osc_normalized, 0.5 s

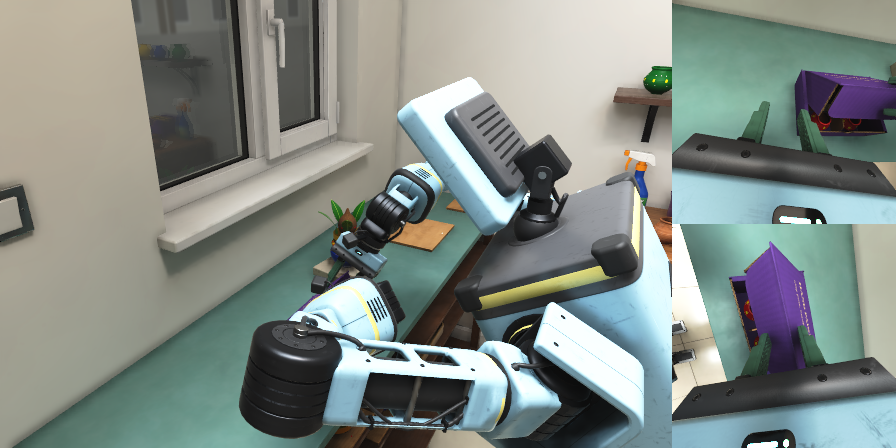R 530 -18 169, 40 34 -85, 90 1 43, 38. L 491 162 162, 74 -11 -66, -15 -99 -1, 40. Base. Camera 55 820 752, 45 -80 -40, -87 -49 0

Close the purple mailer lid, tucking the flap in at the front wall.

[-0.145, 0.000, -0.237, 0.017, -0.454, -0.001, 0.32, 0.000, 0.000, 0.000, 0.000, 0.000, 0.000, 0.27, 0.000, 0.000, 0.000]
